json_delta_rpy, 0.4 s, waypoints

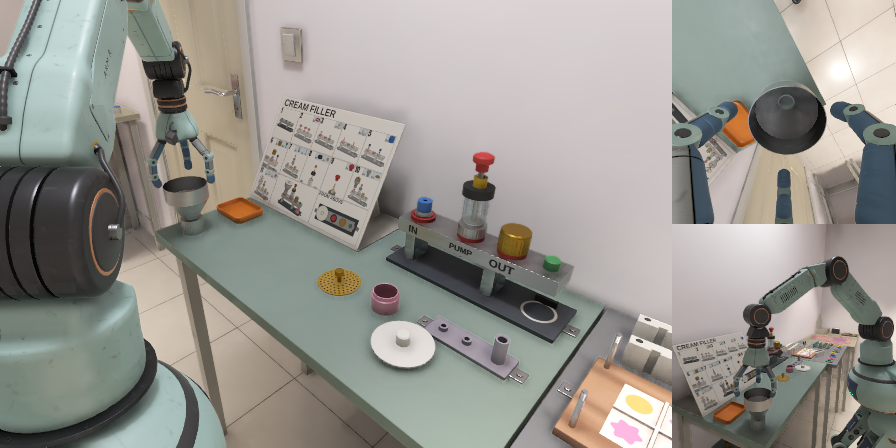R 494 318 147, 1 0 -100, -10 99 0, 114, tips 0 -65 147, 57 33 146, -56 32 147. Base. Camera -219 -379 519, 81 35 -48, 40 -92 0

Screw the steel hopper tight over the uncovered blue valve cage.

{"arm": {"position": {"x": -5.5, "y": -0.1, "z": -35.1}, "grip": 0.72, "thumb": {"thumb_x": 0.0, "thumb_y": 7.0, "thumb_z": 0.0}, "index": {"index_x": -6.6, "index_y": -3.9, "index_z": 0.0}, "middle": {"middle_x": 5.4, "middle_y": -3.3, "middle_z": 0.0}}, "base": {"forward": -0.1, "left": 0.1, "turn_left": 0.0}}
